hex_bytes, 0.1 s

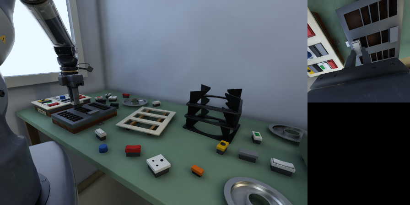R -356 206 626, 0 100 -1, 84 -1 -54, 21. Base. Camera 1085, 0 32 95, 100 -1 0

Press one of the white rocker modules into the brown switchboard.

7FB801832800800800E26800800800
